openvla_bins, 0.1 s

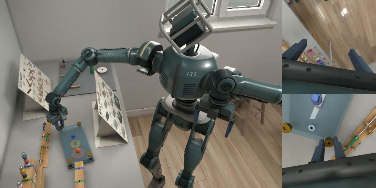R -464 190 1482, -2 78 63, -56 51 -65, 23. L 258 120 946, -2 78 63, 84 35 -41, 110. Base. Camera 1932, 2 -78 -63

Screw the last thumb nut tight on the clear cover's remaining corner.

128 129 129 128 128 128 0 128 128 128 128 128 128 255 128 128 128
